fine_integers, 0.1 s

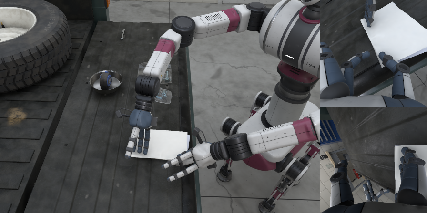R 875 -171 66, 59 35 -73, -63 -38 -68, 126, tips 0 -76 145, 23 72 147, 0 74 147, -23 74 147. L 764 -63 28, 38 -70 -61, -92 -24 -30, 21, tips 0 22 146, 23 -101 130, 0 -17 146, -23 -103 129. Camera 1270 353 882, -51 -53 -68, -73 69 2
87546,-17069,6559,-21276,12034,-4755,12610,0,-7578,14484,2303,7228,14721,0,7388,14669,-2303,7389,14672,76447,-6261,2822,19181,-17186,11956,2067,0,2179,14569,2303,-10124,13045,0,-1658,14623,-2303,-10263,12880

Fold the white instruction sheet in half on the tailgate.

87561,-17051,6288,-21257,12022,-4760,12610,0,-7497,14490,2303,7463,14618,0,7415,14660,-2303,7504,14667,76507,-6300,3292,19185,-17197,11939,1859,0,1879,14469,2303,-10321,12848,0,-1706,14625,-2303,-10239,12898
